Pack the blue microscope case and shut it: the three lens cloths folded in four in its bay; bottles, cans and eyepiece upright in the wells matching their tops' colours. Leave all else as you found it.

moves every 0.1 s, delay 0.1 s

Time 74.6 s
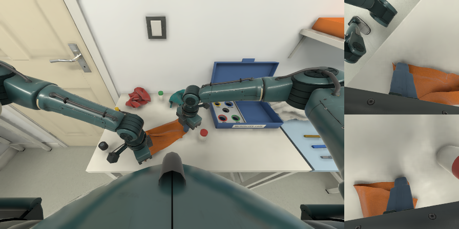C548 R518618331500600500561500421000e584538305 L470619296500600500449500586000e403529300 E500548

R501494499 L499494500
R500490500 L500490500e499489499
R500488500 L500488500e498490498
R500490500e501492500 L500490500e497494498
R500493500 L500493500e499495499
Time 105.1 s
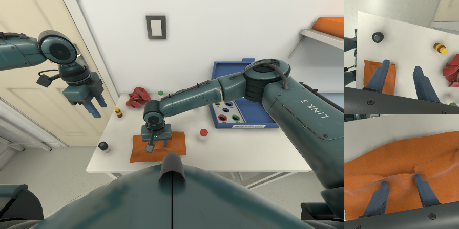C548 R485618311500600500400500491047e555536310 L432576323500600500500500600044e377516272 E500548

R500502500500500500495
hold
hold
hold
R499502499499499501497
R499502499500499501497
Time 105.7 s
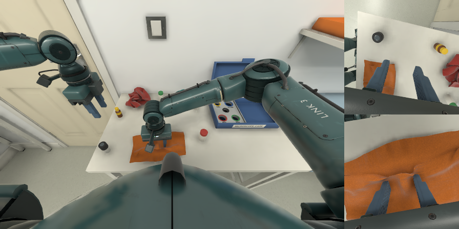C548 R486618311501600500400501491040e555536310 L432576323500600500500500600044e377516272 E500548

hold
R500502500
R500502500499500500500
R500502500499500500495
hold
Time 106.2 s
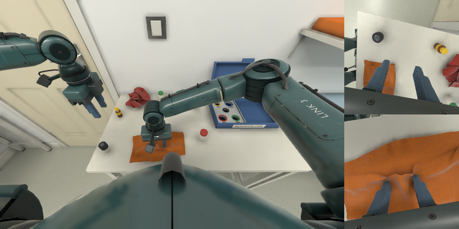C548 R485618311501600500400501490035e555536310 L432576323500600500500500600044e377516272 E500548

hold
hold
R499502499500500501496
hold
hold
hold
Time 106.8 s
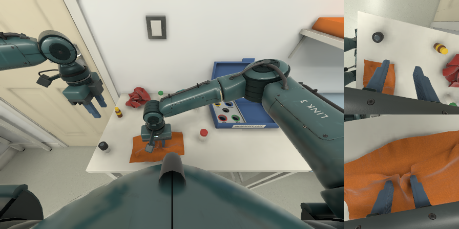C548 R485618311500600500400500490031e555536310 L432576323500600500500500600044e377516272 E500548

R500502500500500500496
hold
hold
hold
R500502499499500500495
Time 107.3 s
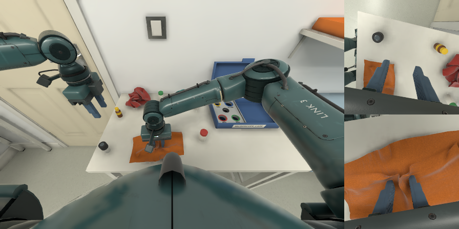C548 R485618311500600501400500490027e555536310 L432576323500600500500500600044e377516272 E500548

hold
hold
hold
R500502499500500501497
hold
hold
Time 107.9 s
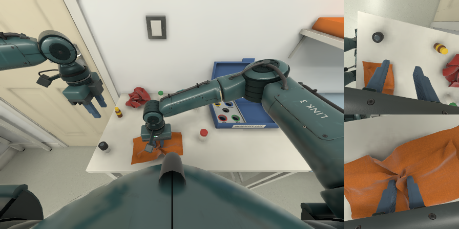C548 R485618311500600500400500491019e555536310 L432576323500600500500500600044e377516272 E500548

R500502500
R500502500500499500495
hold
hold
R500502499499500500500
R500502499499500500493
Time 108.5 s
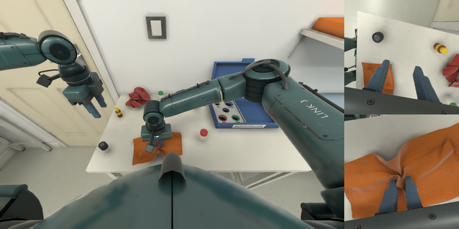C548 R485618311500600500400500490015e555536310 L432576323500600500500500600044e377516272 E500548

hold
hold
R500502500500500500503
R500502500500500500495
hold
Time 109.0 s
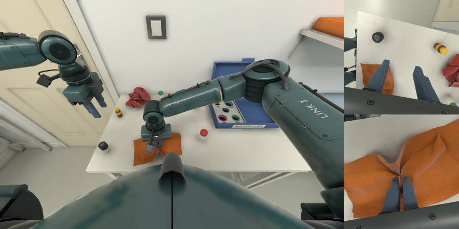C548 R485618311500600500400500490007e555536310 L432576323500600500500500600044e377516272 E500548

hold
hold
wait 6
R501497500
R501491500
R500484500
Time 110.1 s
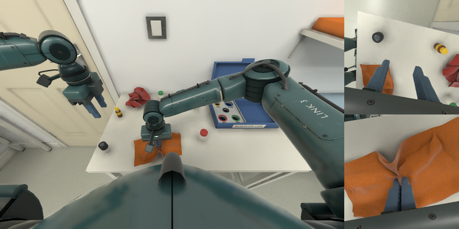C548 R486617311500600500400500490002e556535310 L432576323500600500500500600044e377516272 E500548

R500479500e503486500
R500476500e503483499
R500476500e503484499 Le501501501
R500477500
R500476500
